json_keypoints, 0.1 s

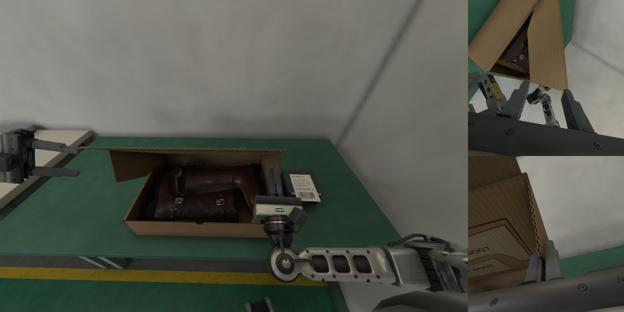R 385 -187 195, 93 -25 26, -25 -97 -3, 2. L 467 308 263, 5 -90 -43, 33 -39 86, 50. Base. Head -12 42. Camera 121 -17 525, 73 -15 -67, -21 -98 0
{"right": {"points": [273.3, -156.8, 163.8, 388.1, -176.1, 194.9, 382.5, -197.7, 194.3]}, "left": {"points": [461.1, 415.7, 314.7, 478.9, 293.9, 292.8, 455.4, 321.6, 232.5]}, "base": [0.0, 0.0, 0.000], "head": [-0.209, 0.733]}

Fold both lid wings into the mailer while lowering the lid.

{"right": {"points": [274.8, -157.4, 162.9, 390.3, -177.7, 190.5, 385.3, -197.0, 190.0]}, "left": {"points": [468.4, 415.8, 321.3, 473.6, 290.9, 317.6, 438.7, 311.0, 259.9]}}
